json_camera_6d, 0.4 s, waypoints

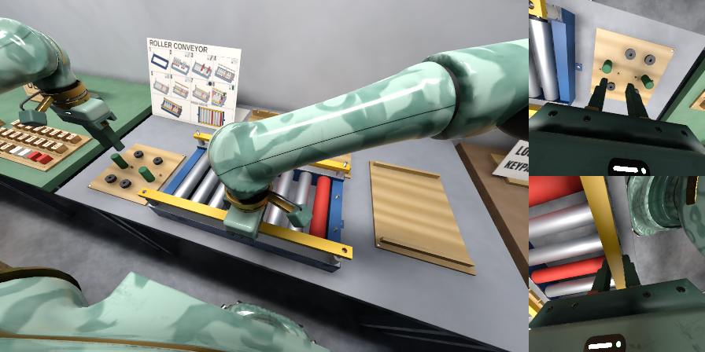R -18 106 374, 3 63 78, -30 75 -59, 21. L -405 -85 469, 0 62 78, -95 -24 19, 33. Base. Head 17 52. Camera 470, 0 -62 -78
{"right": {"position": [-0.018, 0.106, 0.374], "rotation": [0.953, 0.214, -0.214, -0.301, 0.749, -0.591], "gripper": 0.021}, "left": {"position": [-0.405, -0.085, 0.469], "rotation": [-0.302, 0.745, -0.595, -0.953, -0.237, 0.187], "gripper": 0.033}, "base": [0.000, 0.000, 0.000], "head": [0.302, 0.902]}

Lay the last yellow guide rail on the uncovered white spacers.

{"right": {"position": [-0.019, 0.113, 0.382], "rotation": [0.954, 0.229, -0.196, -0.301, 0.745, -0.595], "gripper": 0.000}, "left": {"position": [-0.405, -0.085, 0.469], "rotation": [-0.302, 0.745, -0.594, -0.953, -0.237, 0.187], "gripper": 0.033}, "base": [0.000, 0.000, 0.000], "head": [0.300, 0.902]}
